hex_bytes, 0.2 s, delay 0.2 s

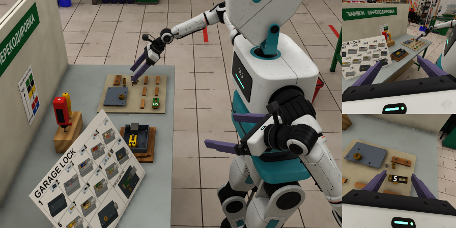R -189 1003 1707, -65 76 -8, -12 0 99, 91. L 155 724 903, -64 41 65, 67 -13 74, 128. Base. Camera 1043, 0 59 81, 100 0 0

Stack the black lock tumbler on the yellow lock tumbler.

7C280184B8008008004AA800800800800800800000800800800
